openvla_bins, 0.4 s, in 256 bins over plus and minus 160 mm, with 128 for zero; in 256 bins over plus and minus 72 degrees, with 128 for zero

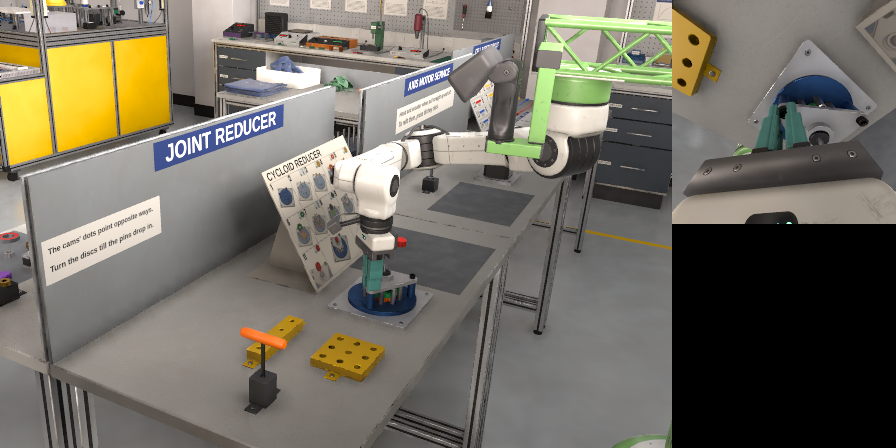R 76 125 1454, -4 93 36, -34 -35 87, 11. Base. Camera 1570, 4 -93 -36

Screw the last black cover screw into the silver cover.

128 128 128 124 213 161 0 128 128 128
